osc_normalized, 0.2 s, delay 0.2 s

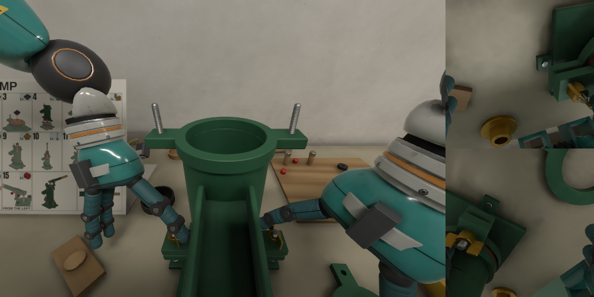R 288 -103 82, -2 32 -95, -86 -49 -14, 126, tips 0 -77 145, 12 74 147, -12 74 147. L 347 133 71, -29 -21 -93, -16 -95 26, 126, tips 0 80 143, 12 -74 147, -12 -74 147. Base. Head 0 30. Camera 198 0 310, 87 0 -50, 0 -100 0

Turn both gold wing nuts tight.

[-0.005, -0.029, -0.016, 0.000, 0.000, 0.000, -1.00, 0.000, 0.000, 0.000, 0.000, 0.000, 0.000, 0.000, 0.000, 0.000, -0.016, 0.024, -0.010, 0.000, 0.000, 0.000, -0.95, 0.000, -0.018, 0.006, 0.000, 0.000, 0.000, 0.000, 0.000, 0.000, 0.000, 0.000, 0.000, 0.000, 0.000]
